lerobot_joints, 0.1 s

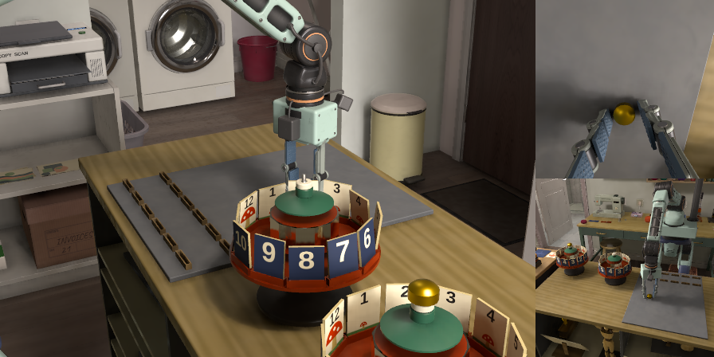R joints 11 62 10 70 -11 50 -22, 642 -64 32, -1 0 -100, 39 -92 -1, 41. Torso joints 400. Base. Camera 119 -1088 582, 37 84 -40, 91 -42 -3
{"j1.pos": 11.4, "j2.pos": 61.9, "j3.pos": 9.6, "j4.pos": 69.7, "j5.pos": -11.0, "j6.pos": 49.9, "j7.pos": -22.4, "grip.pos": 30, "t1.pos": 399.8, "forward.pos": 0.0, "left.pos": 0.0, "turn_left.pos": 0.0}

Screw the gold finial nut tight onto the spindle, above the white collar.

{"j1.pos": 11.5, "j2.pos": 61.9, "j3.pos": 9.7, "j4.pos": 69.7, "j5.pos": -11.1, "j6.pos": 49.9, "j7.pos": -22.8, "grip.pos": 15, "t1.pos": 399.7, "forward.pos": -0.2, "left.pos": -0.1, "turn_left.pos": 0.0}
